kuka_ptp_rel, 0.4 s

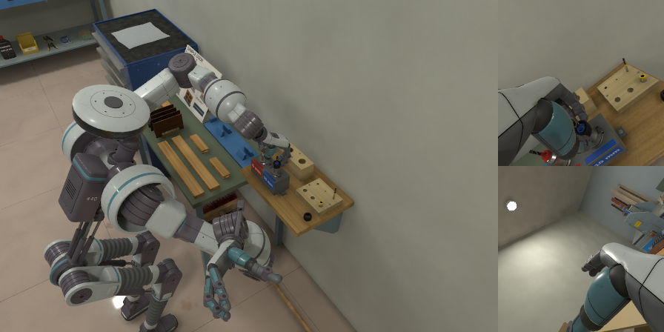R joints 77 33 61 139 -54 -59 67, 110 -775 451, 2 -99 16, -97 2 23, 119, tips 21 -14 152, 30 130 154, 6 130 154. L joints 144 5 -93 101 70 -83 87, 658 -267 136, 0 2 -100, -98 21 1, 25, tips 21 -35 153, 34 -81 155, 9 -80 154. Torso joints 277. Camera -142 -1095 1217, 45 57 -69, 78 -63 -1

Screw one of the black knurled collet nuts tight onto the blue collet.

R: PTP_REL {A1 -0.07, A2 -0.08, A3 0.13, A4 -0.05, A5 0.02, A6 0.11, A7 0.07}
L: PTP_REL {A1 0.59, A2 -1.76, A3 -0.47, A4 -0.96, A5 0.37, A6 -4.12, A7 7.16}
L: GRIP(28.5)
L: SET_thumb({thumb_x -0.1, thumb_y 9.3, thumb_z 2.0})
L: SET_index({index_x 0.8, index_y -6.5, index_z 1.4})
L: SET_middle({middle_x 0.0, middle_y -5.9, middle_z 1.7})
